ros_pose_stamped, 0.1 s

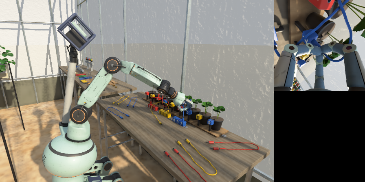R 630 -317 114, 73 -27 -63, 61 -15 78, 0, tips 0 -3 130, 8 6 133, -9 5 134. Base. Camera -228 -1028 561, 50 82 -30, 85 -52 -1
pose: {position: {x: 0.6302, y: -0.3172, z: 0.1136}, orientation: {x: 0.720, y: 0.543, z: 0.233, w: 0.363}}
gripper: {position: 0.0000}
thumb: {thumb_x: 0.0000, thumb_y: -0.0034, thumb_z: 0.1296}
index: {index_x: 0.0084, index_y: 0.0061, index_z: 0.1335}
middle: {middle_x: -0.0088, middle_y: 0.0053, middle_z: 0.1342}
base: {forward: 0.0000, left: 0.0000, turn_left: 0.000}

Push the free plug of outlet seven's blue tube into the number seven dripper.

pose: {position: {x: 0.6326, y: -0.3189, z: 0.1115}, orientation: {x: 0.722, y: 0.546, z: 0.230, w: 0.356}}
gripper: {position: 0.0184}
thumb: {thumb_x: 0.0000, thumb_y: 0.0092, thumb_z: 0.1173}
index: {index_x: -0.0186, index_y: -0.0103, index_z: 0.1059}
middle: {middle_x: 0.0192, middle_y: -0.0106, middle_z: 0.1052}
base: {forward: -0.0001, left: 0.0000, turn_left: 0.000}
